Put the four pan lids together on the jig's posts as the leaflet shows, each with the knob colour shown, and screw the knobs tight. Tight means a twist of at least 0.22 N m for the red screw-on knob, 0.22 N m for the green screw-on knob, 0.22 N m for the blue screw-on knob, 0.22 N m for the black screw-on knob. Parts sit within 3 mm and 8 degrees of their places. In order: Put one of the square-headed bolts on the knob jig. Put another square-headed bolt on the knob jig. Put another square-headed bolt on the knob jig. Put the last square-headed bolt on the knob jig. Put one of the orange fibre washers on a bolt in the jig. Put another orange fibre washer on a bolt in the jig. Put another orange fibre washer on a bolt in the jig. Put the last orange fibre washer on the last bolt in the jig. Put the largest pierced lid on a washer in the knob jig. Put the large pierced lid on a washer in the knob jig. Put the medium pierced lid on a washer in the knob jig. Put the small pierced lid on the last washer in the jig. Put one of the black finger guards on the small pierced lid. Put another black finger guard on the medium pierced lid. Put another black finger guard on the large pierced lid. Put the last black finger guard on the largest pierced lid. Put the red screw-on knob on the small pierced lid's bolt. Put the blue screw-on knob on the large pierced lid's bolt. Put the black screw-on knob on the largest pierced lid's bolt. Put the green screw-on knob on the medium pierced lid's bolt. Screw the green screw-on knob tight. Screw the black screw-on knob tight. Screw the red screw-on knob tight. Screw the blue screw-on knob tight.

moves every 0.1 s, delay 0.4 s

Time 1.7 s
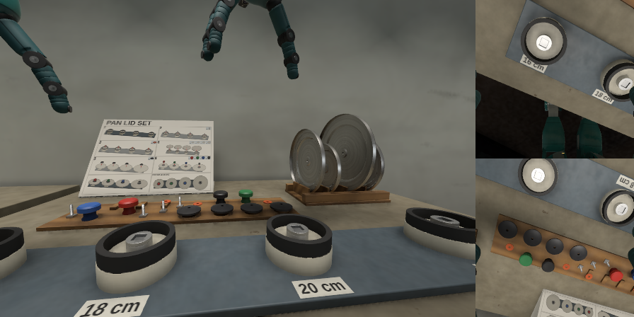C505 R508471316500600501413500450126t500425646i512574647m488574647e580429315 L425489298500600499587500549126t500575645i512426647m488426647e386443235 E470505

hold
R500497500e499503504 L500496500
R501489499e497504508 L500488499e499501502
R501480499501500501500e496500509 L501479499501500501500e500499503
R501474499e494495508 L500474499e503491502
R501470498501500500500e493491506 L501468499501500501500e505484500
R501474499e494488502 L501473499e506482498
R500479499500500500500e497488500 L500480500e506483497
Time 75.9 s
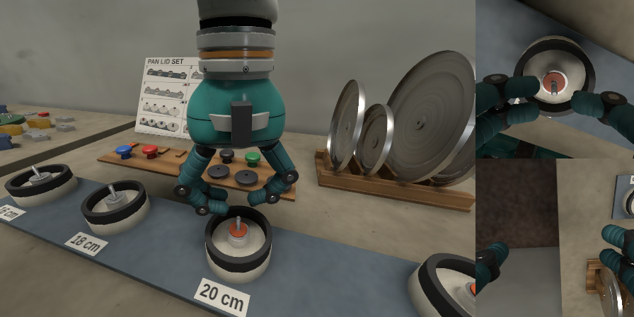C529 R616476238500600500405500531080t500451645i512548647m488548647e623440168 L500539288501600501600499506023t500521629i512481630m488481630e428473309 E518529

L487500537501518500500
L487500538501518500500
L487500538500519500500
L488500538500519500500
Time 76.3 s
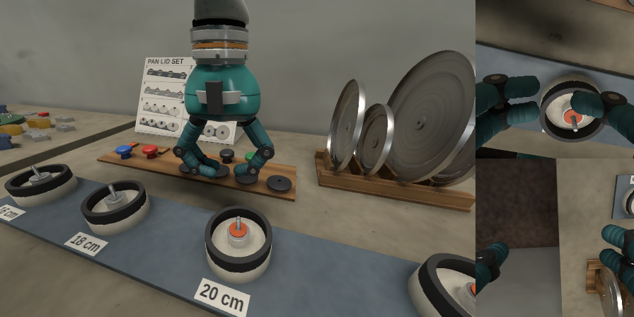C529 R616476238500600500405500531080t500451645i512548647m488548647e623440168 L495538302500600500598500482023t500521629i512481630m488481630e421470308 E518529

L488500537501518500500
L487499538501518500500
L487500537500519500500
L488504537500519500500
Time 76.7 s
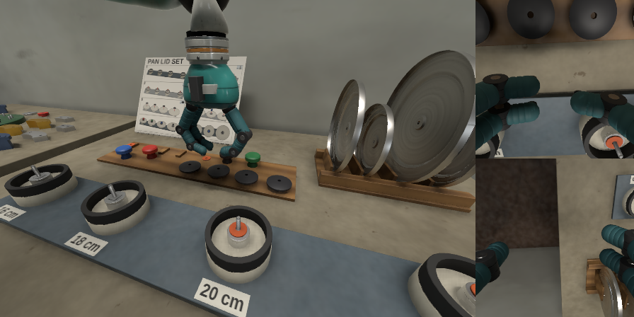C529 R616476238500600500405500531080t500451645i512548647m488548647e623440168 L489538319500600499590500456023t500521629i512481630m488481630e416469307 E518529

L488509537501518500500
L488517536501518500500
L490522531501516500500
L492519523501511500500
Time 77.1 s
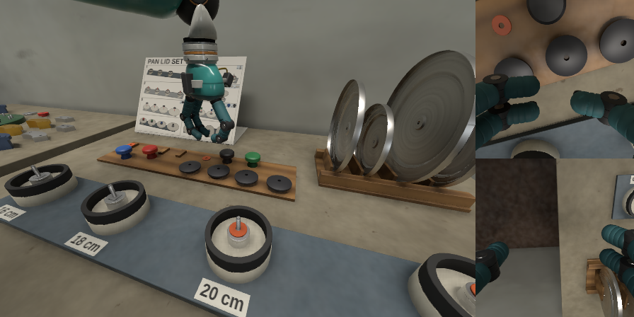C529 R616476238500600500405500531080t500451645i512548647m488548647e623440168 L484539336500600499574499432023t500521629i512481630m488481630e416469307 E518529

L495511514501507500500
L498505506
hold
hold
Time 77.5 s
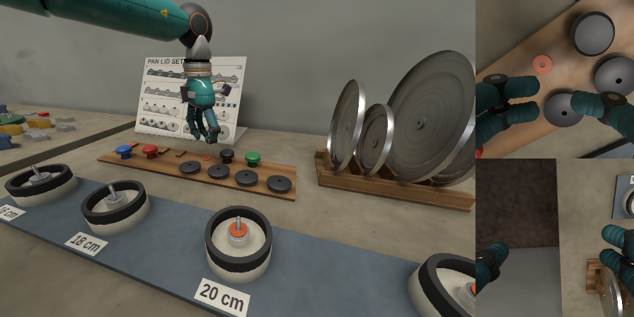C529 R616476238500600500405500531080t500451645i512548647m488548647e623440168 L480546350501600499555499417023t500521629i512481630m488481630e419473307 E518529

L500506500
L500512500
L501521500
L501527500
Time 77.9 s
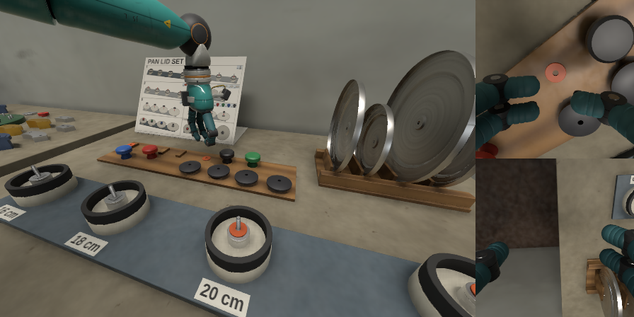C529 R616476238500600500405500531080t500451645i512548647m488548647e623440168 L479548353501600500551500414023t500521629i512481630m488481630e421475308 E518529

L500524500500500501500
L500515501
L500508500
hold
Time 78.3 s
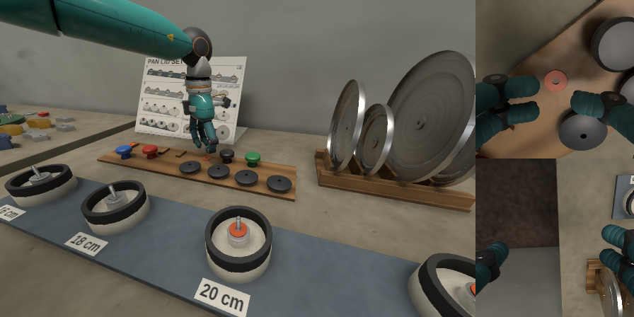C529 R616476238500600500405500531080t500451645i512548647m488548647e623440168 L479555353501600500552500414023t500521629i512481630m488481630e422478307 E518529

hold
Lt500500501
Lt500496501i500504501m500504501
Lt500495501
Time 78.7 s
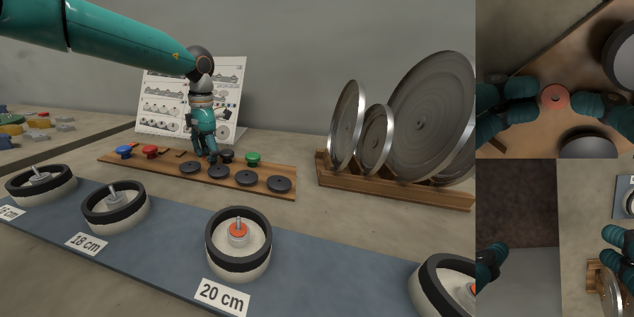C529 R616476238500600500405500531080t500451645i512548647m488548647e623440168 L479561353500600500552500414023t500521629i512481630m488481630e424482307 E518529

Li500505500m500505500
Lt500496500i500505500m500505500
Li500505500m500505500
L500501500t500501500i500501500m500501500
Lt500499498i500502498m500502498
L500501499t500498498
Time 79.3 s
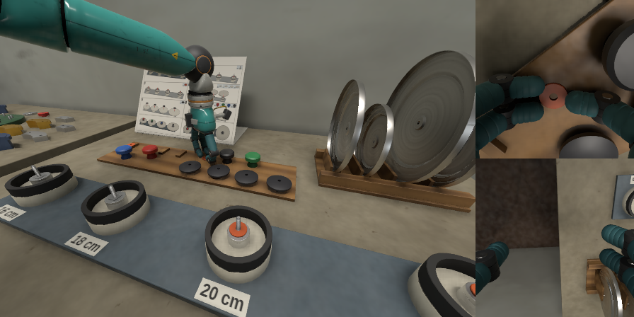C529 R616476238500600500405500531080t500451645i512548647m488548647e623440168 L479561353500600500552500414015t500516629i512485631m488485631e423482307 E518529

Lt500496498i500503498m500503498
Li500503499m500503499
hold
Lt500497499
hold
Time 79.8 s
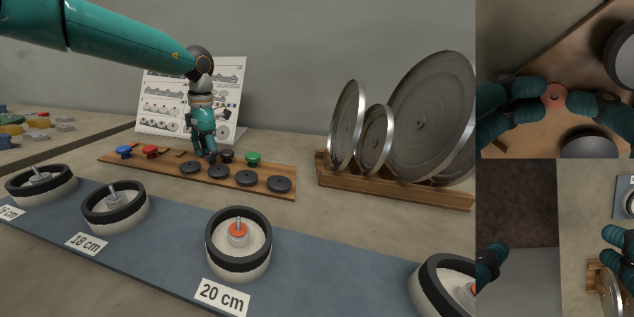C529 R616476238500600500405500531080t500451645i512548647m488548647e623440168 L479561353500600500552500414014t500517629i512486630m488486630e423482307 E518529

L500499500
L500492500
L500483500
L499471498
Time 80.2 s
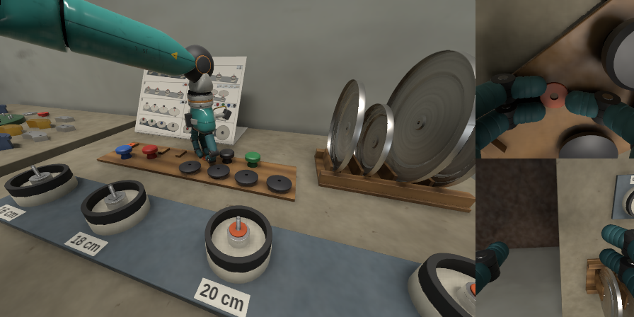C529 R616476238500600500405500531080t500451645i512548647m488548647e623440168 L479561353500600500552500414014t500517629i512486631m488486631e423482307 E518529

L497462493500498500500
L491459482500495500500
L483464470499493500500
L477477461499491500500
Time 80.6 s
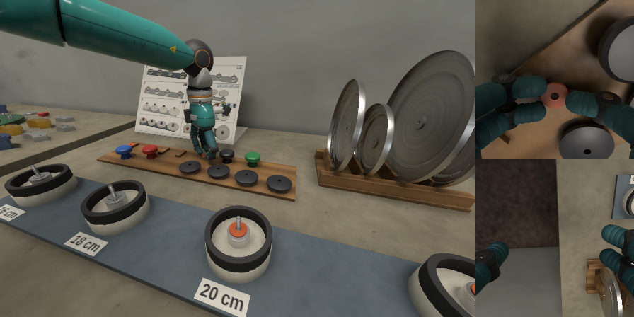C529 R616476238500600500405500531080t500451645i512548647m488548647e623440168 L479557353500600500552500414014t500517630i512486631m488486631e422480307 E518529

L475490456499490500500
L474497453499489500500
L473499452500488500500
L473501452499488500500
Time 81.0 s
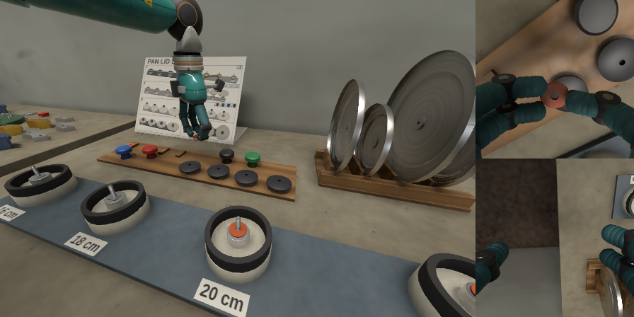C529 R616476238500600500405500531080t500451645i512548647m488548647e623440168 L475540345500600501557500418014t500517630i512486631m488486631e412470305 E518529

L474502453499489499500
L474504454499490500500e471487475
L476506458499490500500e477487477
L482507468499492500500
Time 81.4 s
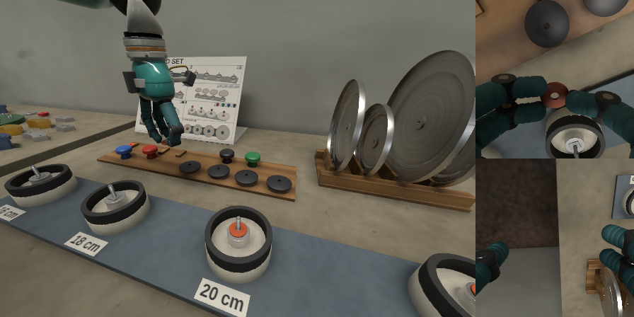C529 R616476238500600500405500531080t500451645i512548647m488548647e623440168 L463537325500600501570501428014t500517630i512486631m488486631e395465297 E518529

L489507480499495500500
L495504491
hold
hold
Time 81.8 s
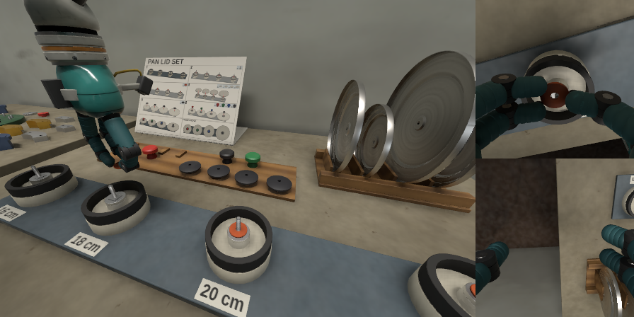C529 R616476238500600500405500531080t500451645i512548647m488548647e623440168 L451539306500600501580500441014t500517630i512486631m488486631e382460286 E518529

hold
L500501501
L501503502
L502505503
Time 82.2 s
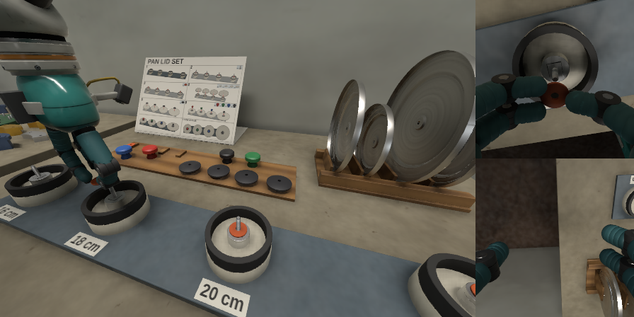C529 R616476238500600500405500531080t500451645i512548647m488548647e623440168 L448541300500600500583500444014t500517630i512486631m488486631e379459283 E518529

L502505503
L501505503
L501505502
L501505501
L500505500
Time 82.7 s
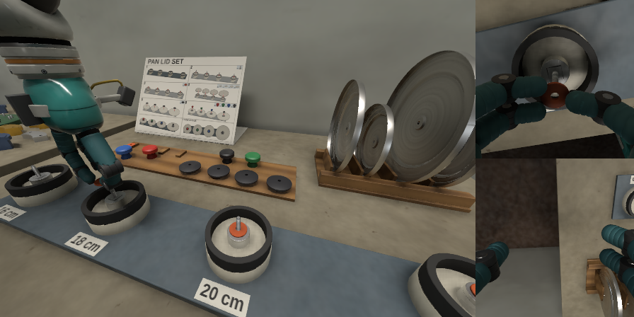C529 R616476238500600500405500531080t500451645i512548647m488548647e623440168 L449542301500600500583500444014t500517630i512486631m488486631e379460284 E518529

L500506500
L500506500
L500506500
L500505500
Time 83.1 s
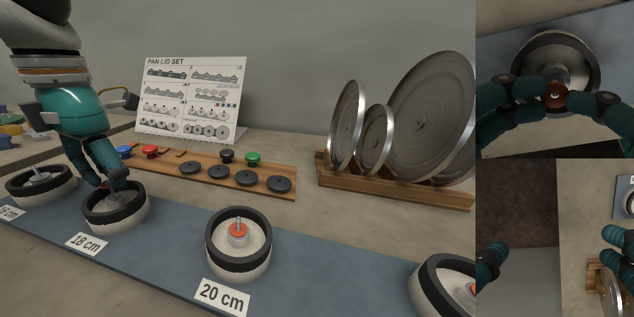C529 R616476238500600500405500531080t500451645i512548647m488548647e623440168 L449544302500600500583500444014t500517630i512486631m488486631e380462285 E518529

L500505500
L500506500
L500506500
L500506500
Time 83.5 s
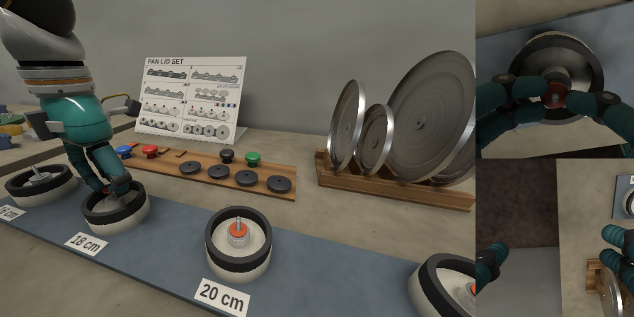C529 R616476238500600500405500531080t500451645i512548647m488548647e623440168 L449547302500600500583500444014t500517630i512486631m488486631e380463286 E518529

L500505500
L500503500
L500500500
hold
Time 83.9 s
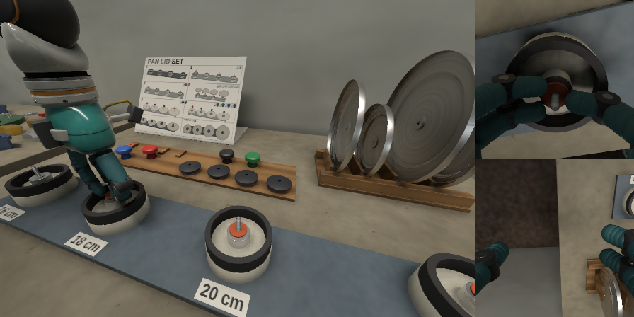C529 R616476238500600500405500531080t500451645i512548647m488548647e623440168 L449549302500600500583500444014t500517630i512486631m488486631e381464286 E518529

hold
hold
hold
hold
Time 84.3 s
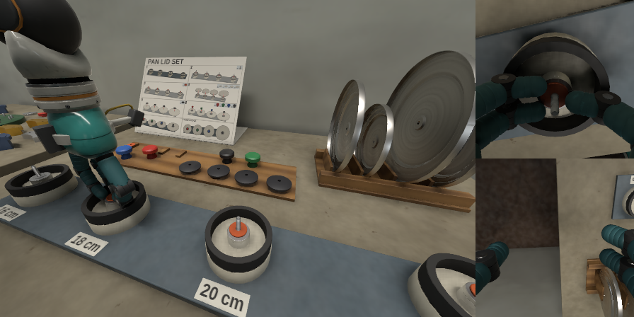C529 R616476238500600500405500531080t500451645i512548647m488548647e623440168 L449550302500600500583500444014t500517629i512486631m488486631e381465286 E518529

Li500502499m500502499
Lt500499500i500501500m500501500
Lt500501500i500499500m500499500
Lt500503500i500498500m500498500
Lt500504500i500496500m500496500
Li500495500m500495500
hold
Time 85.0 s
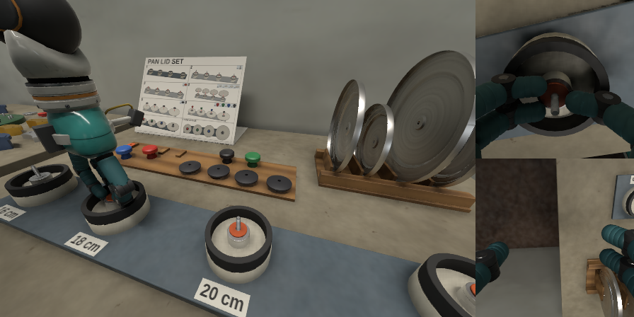C529 R616476238500600500405500531080t500451645i512548647m488548647e623440168 L449550302500600500583500444014t500517630i512486631m488486631e381465286 E518529

hold
hold
hold
L500499500
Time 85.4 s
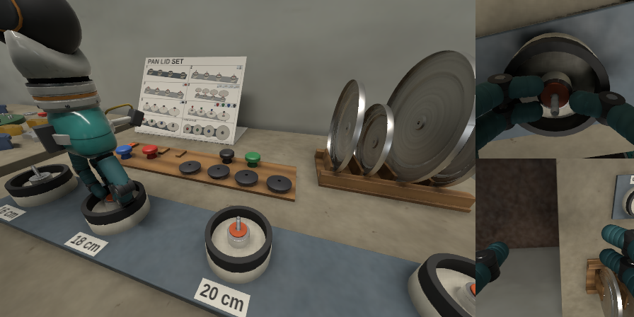C529 R616476238500600500405500531080t500451645i512548647m488548647e623440168 L449550302500600500583500444020t500520630i512483631m488483631e381465286 E518529

L500493500
L499486501
L499477502
L497473505
L492479516500498500500
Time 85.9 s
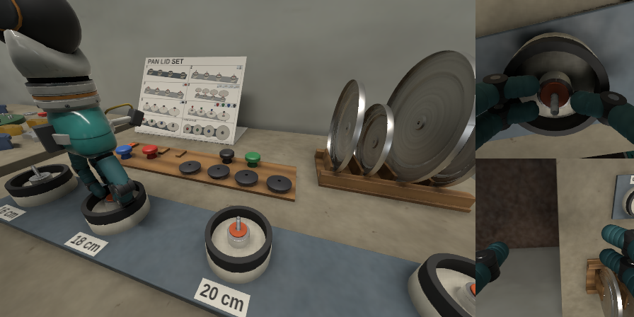C529 R616476238500600500405500531080t500451645i512548647m488548647e623440168 L449550302500600500583500444023t500521629i512480631m488480631e381465286 E518529

L487490527500497500500
L482497537500496500500
L479499544500495500500
L478500546500495500500
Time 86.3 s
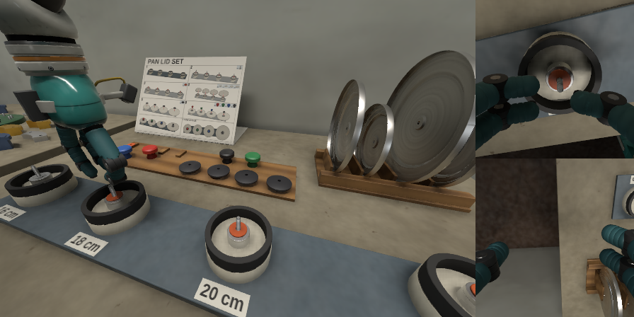C529 R616476238500600500405500531080t500451645i512548647m488548647e623440168 L448540304500600500583500444023t500521629i512480631m488480631e379460284 E518529

L478500545500495500500
L477500545500495501500
L478500545500495501500
L478500546501495500500
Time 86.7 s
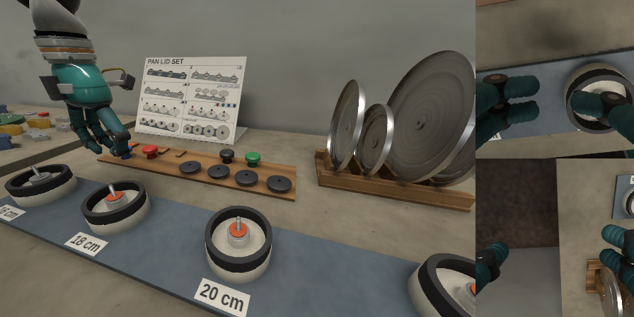C529 R616476238500600500405500531080t500451645i512548647m488548647e623440168 L440538321501600500587500450023t500521629i512480631m488480631e378459283 E518529

L478500545501496500500e514505513
L478501546501495500500
L478503545501495500500
L479512542501496501500
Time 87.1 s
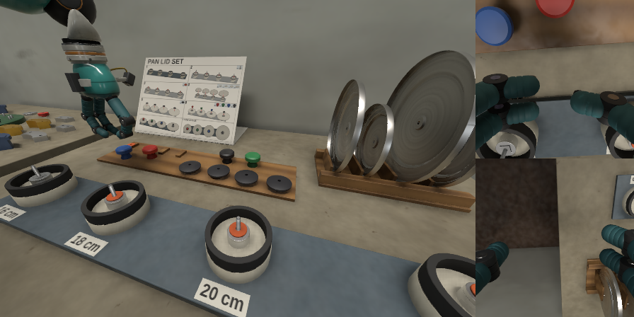C529 R616476238500600500405500531080t500451645i512548647m488548647e623440168 L431538341500600499590499457023t500521629i512480631m488480631e382462287 E518529

L481517540501496501500
L486517529501497501500
L491513518501498501500
L496507508
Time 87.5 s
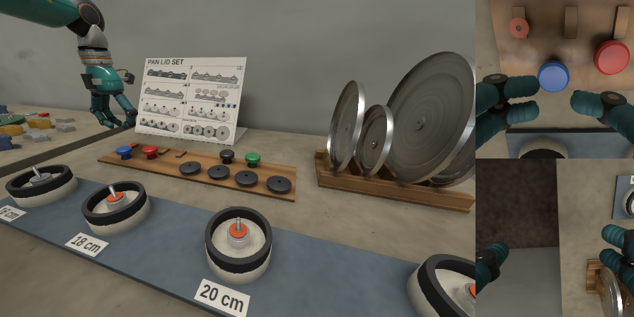C529 R616477238500600500405500531080t500451645i512548647m488548647e623440168 L421540361501600499593499463023t500521629i512480631m488480631e389466293 E518529

hold
hold
hold
L500506501
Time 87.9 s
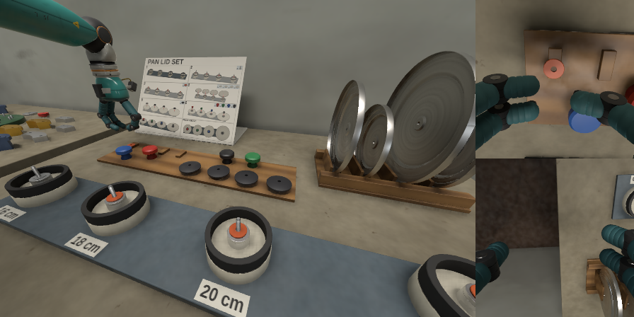C529 R616476238500600500405500531080t500451645i512548647m488548647e623440168 L416546372500600499594500467023t500521629i512480631m488480631e400473300 E518529

L500513501
L501522501
L501527501
L500524500
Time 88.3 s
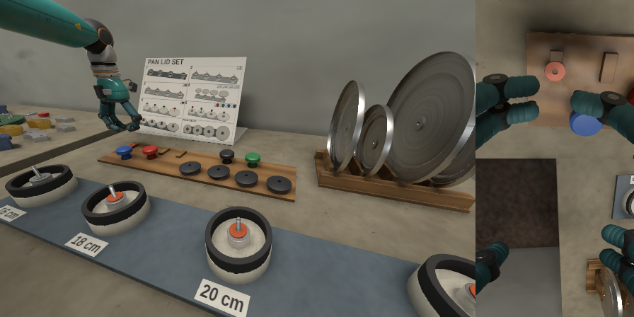C529 R616476238500600500405500531080t500451645i512548647m488548647e623440168 L416547372500600500594500467023t500521629i512480631m488480631e401474300 E518529

L500516500
L500507500
L500502500
hold
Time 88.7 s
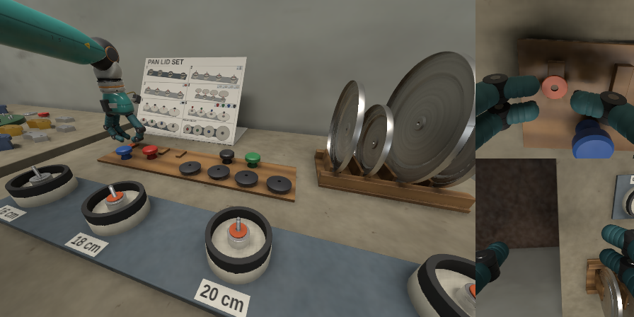C529 R616476238500600500405500531080t500451645i512548647m488548647e623440168 L416557373500600500594500467023t500521629i512480631m488480631e404478301 E518529

hold
Lt500494500i500504500m500504500
Lt500493500i500505500m500505500
Li500505500m500505500
Li500505500m500505500
Lt500501499i500501499m500501499
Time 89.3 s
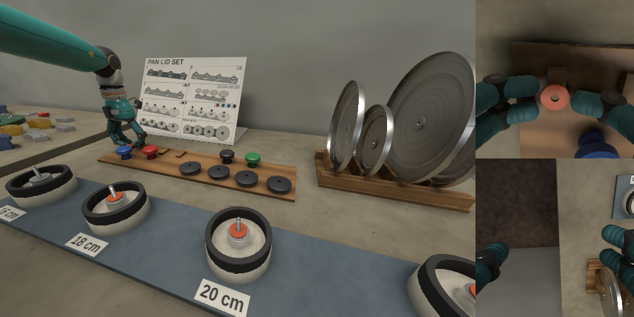C529 R616476238500600500405500531080t500451645i512548647m488548647e623440168 L416560373500600500594500467023t500521629i512480631m488480631e405481301 E518529

Lt500499498i500502498m500502498
hold
Lt500497498i500502499m500503499
Lt500497499m500502500
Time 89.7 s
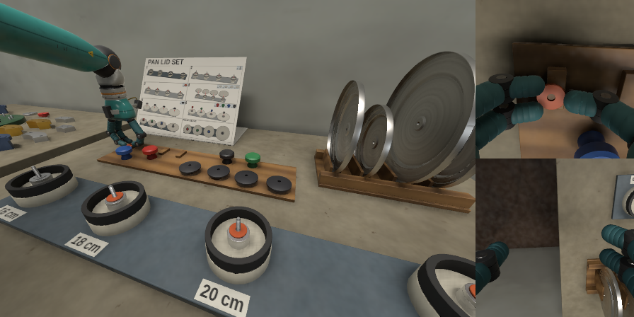C529 R616476238500600500405500531080t500451645i512548647m488548647e623440168 L416559373500600500594500467014t500516630i512485631m488484631e405481301 E518529

hold
hold
L500493500
L500484500
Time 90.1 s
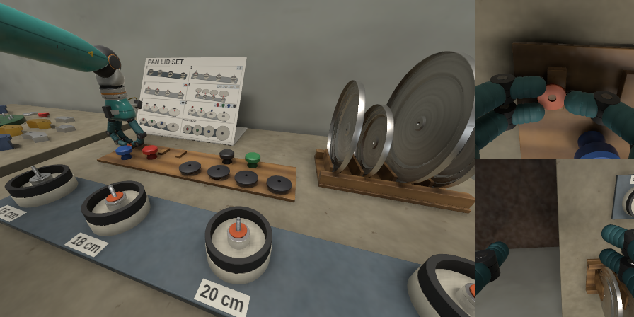C529 R616476238500600500405500531080t500451645i512548647m488548647e623440168 L416560373500600500594500467014t500516629i512485630m488485630e405481301 E518529

L499471498500499500500
L499463493500498500500
L496461482500496499500
L493467469500493499500
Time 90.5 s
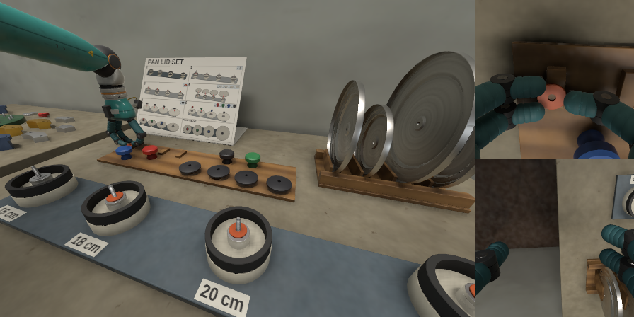C529 R616476238500600500405500531080t500451645i512548647m488548647e623440168 L416559373500600500594500467013t500516629i512485630m488485631e404480301 E518529

L491479458500491500500
L490491451499490500500m500503499
L489497448499488499500
L489500448499488499500
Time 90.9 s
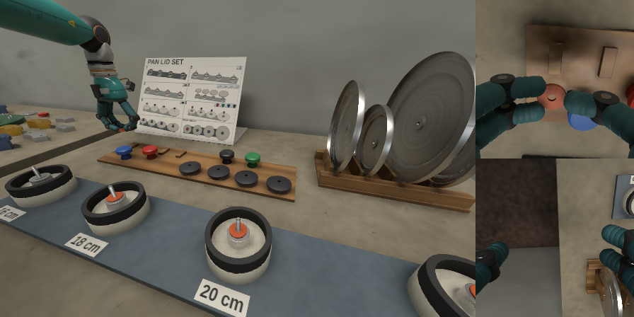C529 R616476238500600500405500531080t500451645i512548647m488548647e623440168 L416544369500600500595500470013t500516629i512485630m488485631e396471298 E518529

L489501448499489499500
L489501448499489500500
L490504451499489500500
L490507454499490499500
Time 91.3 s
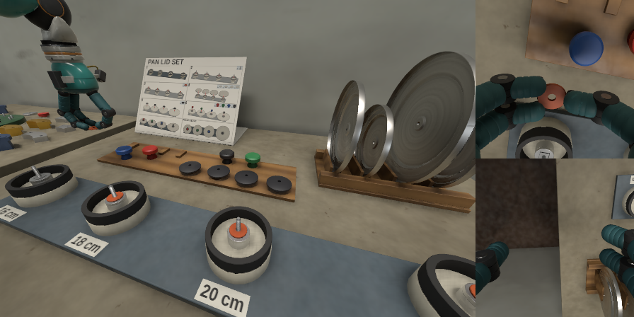C529 R616476238500600500405500531080t500451645i512548647m488548647e623440168 L411538349500600501599500485013t500516629i512485630m488485631e378461283 E518529

L492508466500492499500
L495507479500495500500
L498504490499498500500
hold
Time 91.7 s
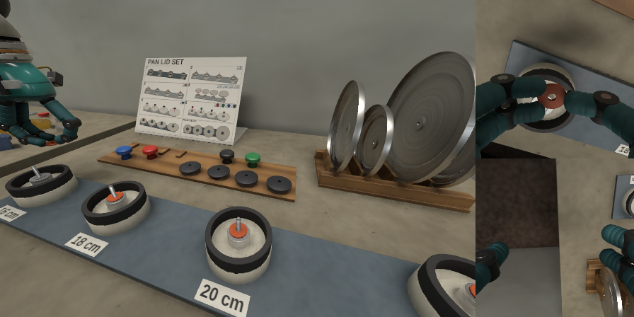C529 R616476238500600500405500531080t500451645i512548647m488548647e623440168 L406538326499600501600501502013t500516629i512486630m488485631e369451267 E518529

hold
hold
L501501501
L501502502
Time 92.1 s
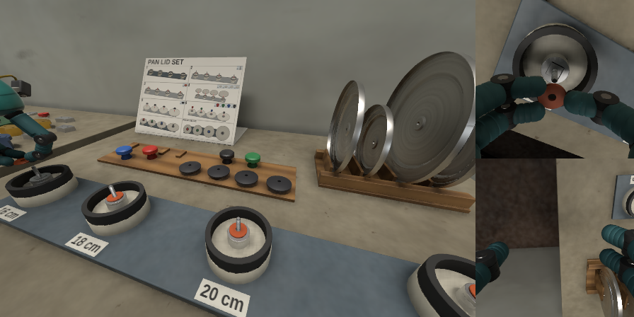C529 R616476238500600500405500531080t500451645i512548647m488548647e623440168 L404541315500600500599500511013t500516629i512486630m488485631e367447261 E518529

L500504503
L500505503
L500504503
L500504504
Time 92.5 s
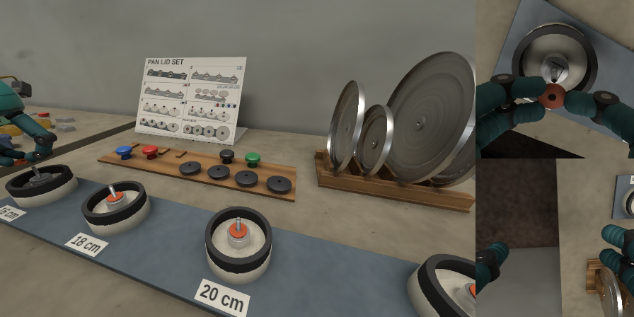C529 R616476238500600500405500531080t500451645i512548647m488548647e623440168 L404541316500600500599500510013t500516629i512486630m488485631e367447261 E518529

L500505503
L500505501
L500505500
L500506500
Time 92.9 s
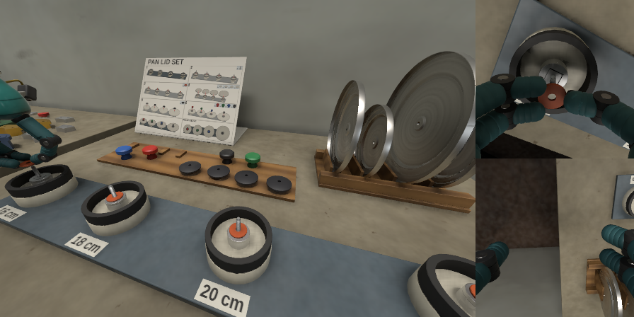C529 R616476238500600500405500531080t500451645i512548647m488548647e623440168 L404543317500600500599500511013t500516629i512486630m488485631e367448262 E518529

L500506500
L500506500
L500506500
L500506500
